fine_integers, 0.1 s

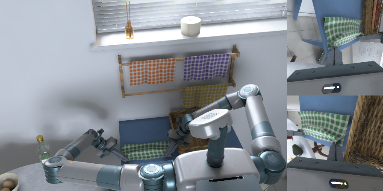R 517 112 22, 1 47 -88, 0 -88 -47, 2. L 518 353 21, 0 -67 -74, 0 -74 67, 2. Base. Camera -752 311 1364, 81 -5 -58, -10 -99 -5
51662,11165,2220,-26503,86,-69,182,51803,35298,2056,24067,-62,-4,183,0,0,0

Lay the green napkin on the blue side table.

51707,11098,2304,-26537,71,-49,0,51801,35332,2088,24084,-46,9,0,-1,3,5
